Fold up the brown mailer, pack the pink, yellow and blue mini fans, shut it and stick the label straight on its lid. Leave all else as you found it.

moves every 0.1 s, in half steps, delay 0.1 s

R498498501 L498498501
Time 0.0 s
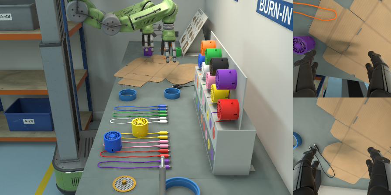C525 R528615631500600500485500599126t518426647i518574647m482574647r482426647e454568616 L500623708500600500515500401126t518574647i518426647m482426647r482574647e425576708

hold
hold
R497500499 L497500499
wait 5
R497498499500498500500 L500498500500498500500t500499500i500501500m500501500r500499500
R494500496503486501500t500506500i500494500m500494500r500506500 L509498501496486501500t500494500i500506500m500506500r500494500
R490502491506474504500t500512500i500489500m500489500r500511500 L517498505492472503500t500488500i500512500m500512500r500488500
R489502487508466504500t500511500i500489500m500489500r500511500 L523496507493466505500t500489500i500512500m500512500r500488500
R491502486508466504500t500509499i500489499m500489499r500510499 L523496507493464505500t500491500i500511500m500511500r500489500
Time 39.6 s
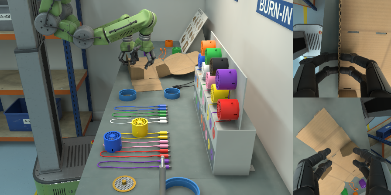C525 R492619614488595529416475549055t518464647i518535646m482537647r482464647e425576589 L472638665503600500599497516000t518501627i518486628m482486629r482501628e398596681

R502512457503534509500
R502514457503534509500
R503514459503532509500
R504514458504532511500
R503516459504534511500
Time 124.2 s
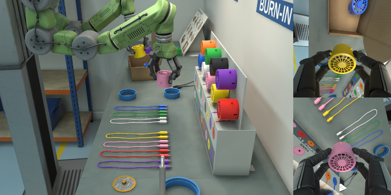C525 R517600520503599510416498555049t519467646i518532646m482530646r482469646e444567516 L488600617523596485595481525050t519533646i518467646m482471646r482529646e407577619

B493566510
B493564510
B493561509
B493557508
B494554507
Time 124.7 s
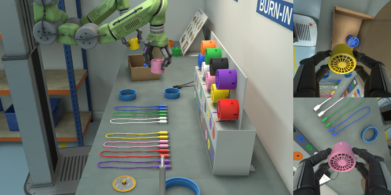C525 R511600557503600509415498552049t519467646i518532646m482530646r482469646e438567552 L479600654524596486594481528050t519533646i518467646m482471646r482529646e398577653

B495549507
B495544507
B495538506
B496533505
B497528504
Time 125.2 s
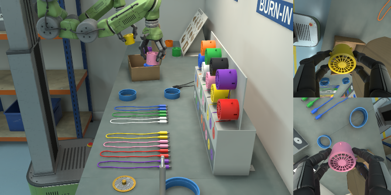C525 R506600584503600509413498550049t519467646i518532646m482530646r482469646e434567578 L472600679524596487593481530050t519533646i518467646m482471646r482529646e390577678

Ri501483496m501487497r501514497 B498522503
Ri501483496m501487497r501514497 B498516502
Ri501483496m501487497r501514497 B499510501
Ri501483496m501487497r501514497 L499498496i501518495m501511497r501488497
Ri501483496m501487497r501514497 Lt499488497i501518495m501511497r501488497
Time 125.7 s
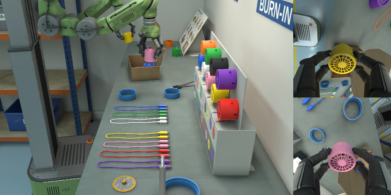C525 R504600594503600509413498549049t519467646i518532646m482530646r482469646e431567589 L469600689524596487593481531050t519533646i518467646m482471646r482529646e387577688

Ri501483496m501487497r501514497 Li501518495m501511497r501488497
Ri501483496m501487497r501514497 Li501518495m501512497r501488497
Ri501483496m501487497r501514497 Li501518496m501512498r501488498
Ri501483496m501487497r501514497
Ri501483496m501487497r501514497
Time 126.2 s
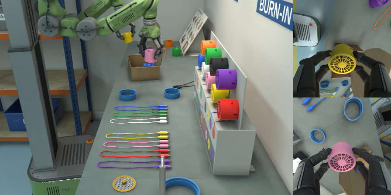C525 R505600593503599510413498549049t519467646i518532646m482530646r482469646e431567589 L469600688524596487593481531050t518533646i518467646m482471646r482529646e387577689

Ri501483496m501487497r501514497 Li501518495m501512497r501488497
Ri501483496m501487497r501514497
Ri501483496m501487497r501514497
Ri501483496m501487497r502514497 Li501518496m501512497r501488497
Ri502483496m502487497r502514497 L509504490501502502500
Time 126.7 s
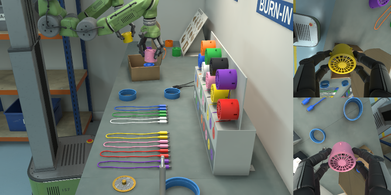C525 R504600593503599510413498549049t519467646i518532646m482530646r482469646e431567589 L469600688524596487593481531050t518533646i518467646m482471646r482529646e387577689

Ri502483496m502487497r502514497 L525514474500508506500
Ri502483496m502487497r502514497 L542524456500512513500
Rt499512497i502483496m502487497r502514497 L555530445499514515500
Ri502483496m502487497r502514497 L560532441497516516500
Ri502483496m502487497r502514497 L556530442497516516500
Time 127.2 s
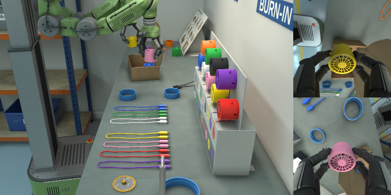C525 R504600593503599510413498549049t518467646i518532646m482530646r482469646e431567589 L479606679514598485597490523050t518533646i518467646m482471646r482529646e397576688

Ri502483496m502487497r502514497 L548524449498512513500
Ri502483496m502487497r502514497 L537518460499510509500
Ri502483496m502487497r502514497 L521512476498506505500
Ri502483496m502487497r502514497 L507504491498502501500
Ri502483496m502487497r502514497
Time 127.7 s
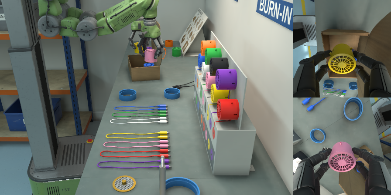C525 R505600593503599510413498549049t518467646i518532646m482530646r482469646e431567589 L489611668502599483599501514050t518533646i518467646m482471646r482529646e413573685

Ri502483496m502487497r502514497
Ri502483496m502487497r502514497
Ri502483496m502487497r502514497 L499516498
Ri501483496m501487497r501514497 L501544496
Ri501483496m501487497r501514497 L498568494
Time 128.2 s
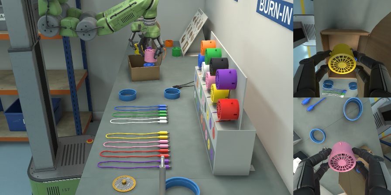C525 R504600593503599510413498549049t518467646i518532646m482530646r482469646e431567589 L489614668502598483599500514050t518533646i518467646m482471646r482529646e414574685

Ri501483496m501487497r501514497 L499582496
Ri501483496m501487497r501514497 L497582499
Ri501483496m501487497r501514497 L498572501
Ri501483496m501487497r501514497 L498558501
Ri501483496m501487497r501514497 L498544501i501517496m501511497r501488497
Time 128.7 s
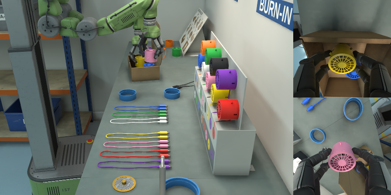C525 R504600593503599510413498549049t518467646i518532646m482530646r482469646e431567589 L489634667502598483599500514050t518533646i518467646m482471646r482529646e411583685

Ri501483496m501487497r501514497 L498526501t500494499i500508499m500505499r500494499
Ri501483496m501487497r501514497 Lt500501500i500500501m500500501r500500501
Ri501483496m501487497r501514497 L496500501i500499500m500499500r500501500
Ri501483496m501487497r501514497 Lt500502500i500499500m500499500r500502500
Ri501483496m501487497r501514497 Lt500502500i500498500m500498500r500502500
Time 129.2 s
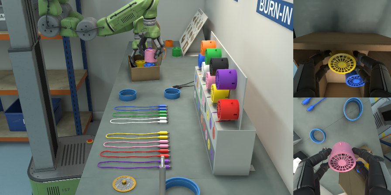C525 R504600593503599510413498549049t518467646i518532646m482530646r482469646e431567589 L489638668503598483599500514054t518535647i518465646m482469647r482531647e411585685

Ri501483496m501487497r501514497 Lt500503500i500497500m500497500r500503500
Ri501483496m501487497r501514497 Lt500504500i500496500m500496500r500504500
Ri501483496m501487497r501514497 Lt500502500i500498500m500495500r500505500
Ri501483496m501487497r501514497
Lt500499500m500497500r500503500
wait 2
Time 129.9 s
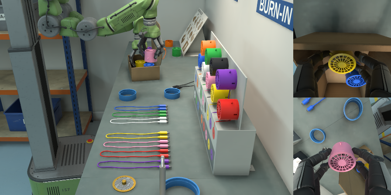C525 R504600593503599510413498549049t518467646i518532646m482530646r482469646e431567589 L489638668503598483599500514061t518538647i518462646m482463647r482537647e410585685

R491504524500490500500 L498474501
R484512552502478499500e486498515 L498448501t500497500i500503500m500503500r500497500e504494501
R480516570504470499500 L500424500t500492500i500508500m500509500r500491500
R478516576504468499500 L498414505t500488500i500512500m500512500r500488500
R477518580504466499500 L491412524t500499500i500502500m500502500r500498500
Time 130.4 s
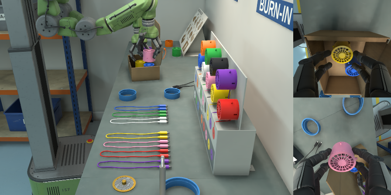C525 R502603603501599512406497535049t518467646i518532646m482530646r482469646e429567591 L489627667503598483599499514051t518533647i518466647m482467647r482533647e411584685

R477520580504466499500 L486426550t500494498i500508498m500508498r500492498
R479520579505466496500 L479446573t500496500i500504500m500504500r500496500
R479518579505466496500 L476464589t500497499i500504499m500504499r500495499
R478518577506468498500 L472474597t500494499i500509498m500509498r500491498
R479516573506470498500 L477476597t500500501i500500501m500500501r500499500
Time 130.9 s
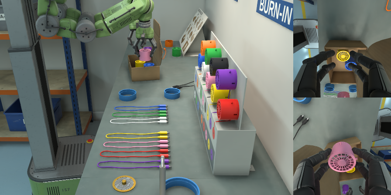C525 R496608624499599515400499505049t518467646i518532646m482530646r482469646e426571597 L485612684503598482599499514036t518526646i518474646m482475646r482525646e410576689

R481514562506474498500 L494472593t500496500i500505500m500505499r500495499
R486512550503478497500 L520468586t500502501i500497501m500496501r500504501
R493506528 L548468572i500498501
R497502510502496499500 L568470557r500504501
L573472544
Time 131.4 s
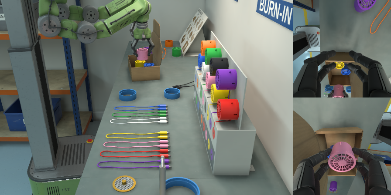C525 R493611637498599517401500487049t518467646i518532646m482530646r482469646e425574601 L489605706502598482599500514033t518525646i518476646m482476646r482523646e414567697

L568474536
L554478528
L539482520
L520490510
hold
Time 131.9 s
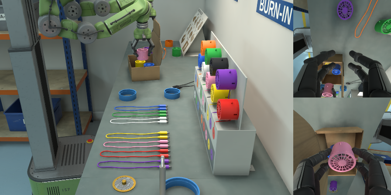C525 R493611637498598517401500486049t518467646i518532646m482530646r482469646e425574601 L504600714502598482599501514035t518525646i518475647m482475646r482525646e430559703

L499498496
hold
hold
hold
R499498496
R499500496 L499498496
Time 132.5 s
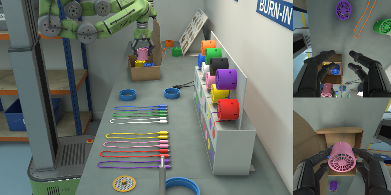C525 R493611637498598517401500486049t518467646i518532646m482530646r482469646e425574601 L504599714503598483599500514035t518525646i518475647m482475646r482525646e431559703

R499500496
hold
hold
R497498499
R496512501
R496540501
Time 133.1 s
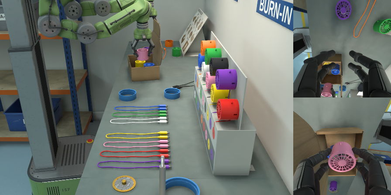C525 R493611636498598517401500487049t518467646i518532646m482530646r482469646e425574601 L504599714503598483599500514035t518525646i518475647m482475646r482525646e431559703

R497566503
R496580501
R498582501
R497576499
R497560499
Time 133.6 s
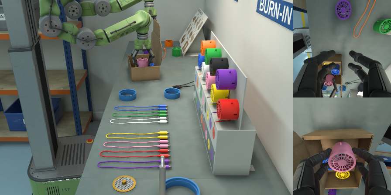C525 R493628637497598517401500486049t518467646i518532646m482530646r482469646e423582601 L504599714503598483599500514035t518525646i518475647m482475646r482525646e431559703

R497544499
R497528499t500506499i500491498m500493499r500507499
Rt500499500i500499500m500499500r500501500
Ri500501500m500501500r500499500
Rt500499500i500501500m500501500r500499500
